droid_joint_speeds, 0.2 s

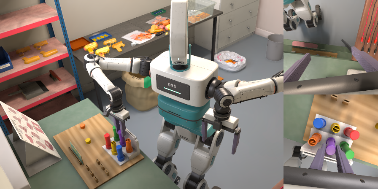R joints 109 51 -107 125 -82 81 75, 368 -196 143, 1 0 -100, -8 -100 0, 30. L joints 9 119 14 128 -53 89 -141, 289 333 285, 0 0 -100, 0 100 0, 128. Torso joints 315. Base. Camera 1161 690 1259, -60 -53 -60, -61 79 -9

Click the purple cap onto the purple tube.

[-0.11, -0.01, -0.06, -0.01, -0.11, -0.08, 0.01, 0.64, -0.01, 0.00, 0.00, 0.00, 0.00, 0.00, 0.00, 0.00, 0.000, 0.000, 0.000, 0.00]
